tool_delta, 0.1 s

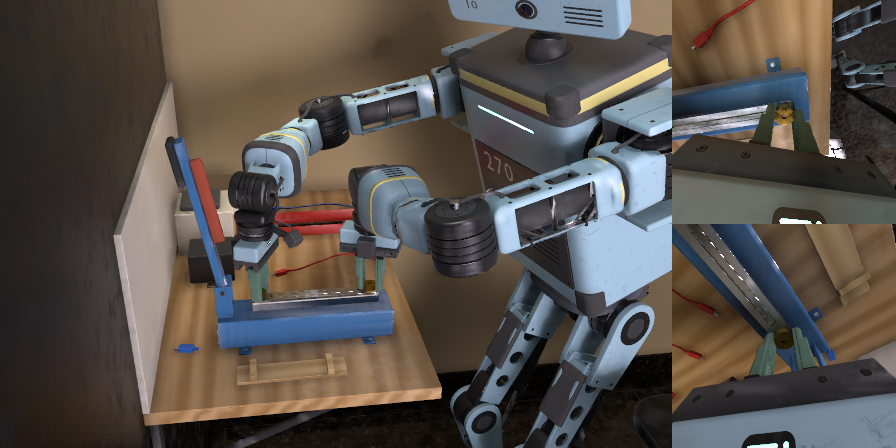R -155 711 1177, 0 100 0, -27 0 -96, 24. L 59 711 1204, 0 100 0, 96 0 -28, 24. Base. Camera 811, 0 44 90, 100 1 0

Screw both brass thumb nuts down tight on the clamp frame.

R499500500500500545476 L500500500500500544476 B500500500
